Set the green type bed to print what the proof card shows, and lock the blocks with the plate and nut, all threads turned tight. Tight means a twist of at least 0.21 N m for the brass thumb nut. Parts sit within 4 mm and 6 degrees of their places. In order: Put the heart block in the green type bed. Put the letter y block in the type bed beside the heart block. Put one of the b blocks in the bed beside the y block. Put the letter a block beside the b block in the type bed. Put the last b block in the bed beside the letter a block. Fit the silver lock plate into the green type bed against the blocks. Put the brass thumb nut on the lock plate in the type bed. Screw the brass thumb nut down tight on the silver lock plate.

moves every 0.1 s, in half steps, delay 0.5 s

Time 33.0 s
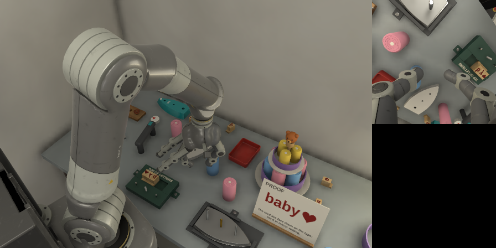C544 R507707421494600501400494504037t500469676i530624657m500529678r470624657e467576358

R611450478500568500500
R611450478498568499500
R611454478499570498500
R613464479501572498500
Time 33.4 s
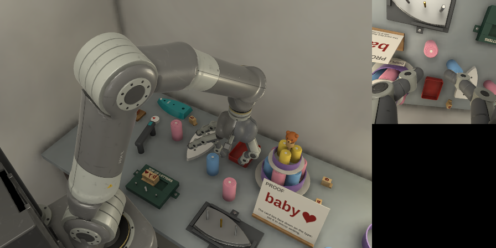C544 R532696416495600503417494555037t500469676i530624657m500529678r470624657e473577357

R614484479501572498500
R611510478498568499500
R599548481499562498500
R586578485501554498500
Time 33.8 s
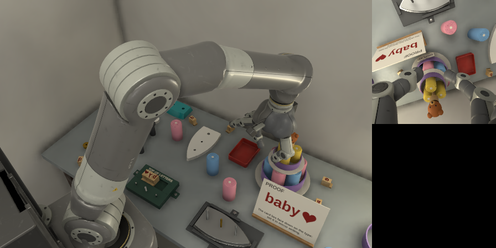C544 R556684412497600505457494590037t500469676i530624657m500529678r470624657e483582357

R566602488501540498500
R546616493501528496500e554550501
R528622496501518496500
R518620497501512498500
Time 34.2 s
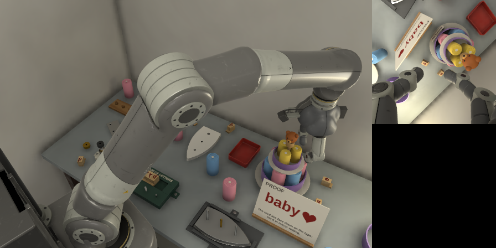C544 R581683407499600505510495599037t500469676i530624657m500529678r470624657e498591360

R511612499501506498500
R504598501
R498574499
R498550501501500498500
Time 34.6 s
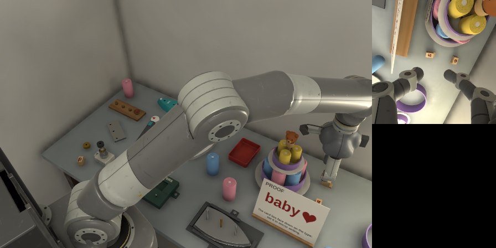C544 R595709405501600505539495592037t500469676i530624657m500529678r470624657e511603361

R499526502
hold
hold
hold
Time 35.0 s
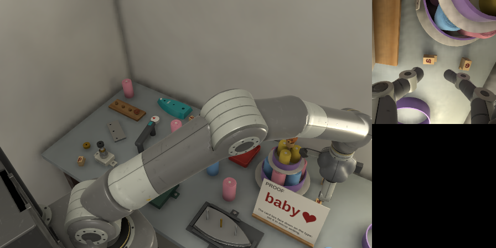C544 R597729404502600505542495590037t500469676i530624657m500529678r470624657e519612363

R493502494
R489508488
R491514489
R495520494
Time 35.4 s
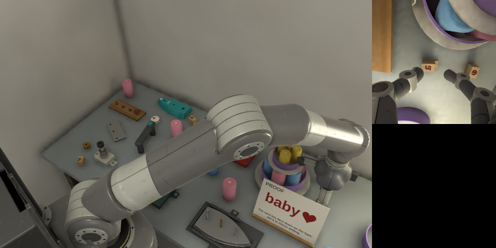C544 R597734404502600505543494590037t500469676i530624657m500529678r470624657e520614363

R499524498
R500524500501500498500t500505500m500496500
R500518500t500506500m500495500
R500510500t500506500m500495500
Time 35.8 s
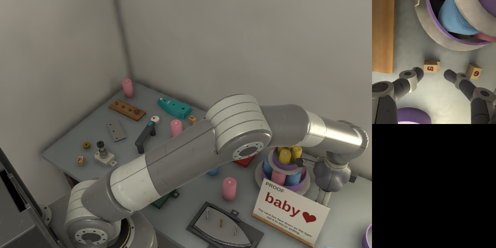C544 R595735403502600505543494590037t500469676i530624657m500529678r470624657e519613362

Rt500506500m500495500
Rt500506500m500495500
Rt500503499m500497499
Rt500508497i500496504m500488496r500496504
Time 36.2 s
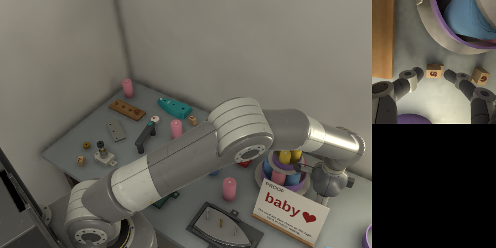C544 R595740402503600506543494590031t500472676i530624657m500526678r470624657e521615362

R500492500t500512495i500493506m500480492r500493506
R500482500t500514494i500493506m500477491r500493506
R498468499t500515494i500492506m500477491r500492506
R498460499i500492506r500492506
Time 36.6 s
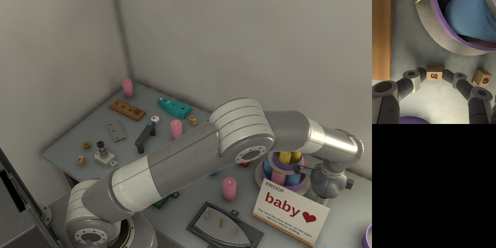C544 R595741402503600506542494590025t500476677i530624657m500524679r470624657e521615362

R500470500t500514495i500492506r500492506
Ri500492505r500492505
Ri500492505r500492505
Ri500492505r500492505
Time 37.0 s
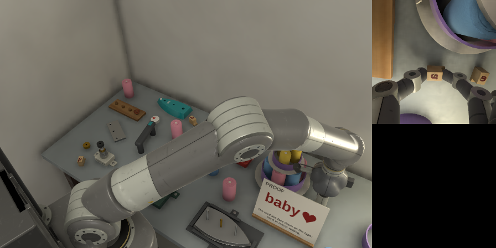C544 R595737402503600506542493590022t500477676i530617663m500523678r470617663e519613362

R500496500i500492505r500492505
R505476506i500492504r500492504
R507452512
R504428509500498500500
